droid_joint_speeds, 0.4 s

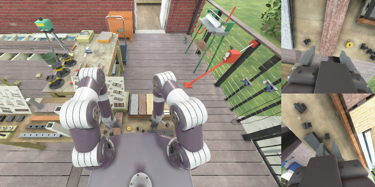R joints -19 39 45 109 0 -14 -51, 284 -112 67, 1 0 -100, 93 -36 1, 27. L joints 3 35 45 121 0 -20 -2, 253 200 95, 0 0 -100, 2 -100 0, 84. Torso joints 875. Base. Head 0 55. Camera 13 1 900, 57 0 -82, 0 -100 0

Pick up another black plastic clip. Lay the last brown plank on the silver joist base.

[0.01, 0.21, 0.04, -0.17, 0.00, -0.08, 0.01, 0.73, 0.00, 0.63, -0.15, -0.28, 0.00, -0.20, -0.03, 0.11, -0.013, 0.000, 0.000, 0.000, 0.00, 0.00]
